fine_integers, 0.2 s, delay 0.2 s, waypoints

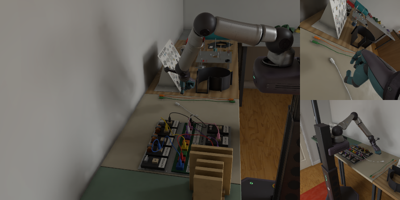R 521 -194 118, 8 -3 -100, -21 -98 1, 13, tips 17 27 106, 18 67 108, 6 43 74, -10 40 66, -22 39 59. Base. Camera 279 1360 885, 25 -85 -46, -97 -25 -6
52076,-19404,11821,30997,-3323,1330,1269,1744,2740,10643,1750,6673,10763,583,4345,7444,-995,4015,6614,-2165,3940,5931,0,0,0

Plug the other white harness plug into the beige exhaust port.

54157,-22207,6514,29424,-7709,3980,1373,1750,2654,10630,1760,6698,10764,575,4351,7447,-1000,4017,6596,-2114,3963,5863,-27,10,6
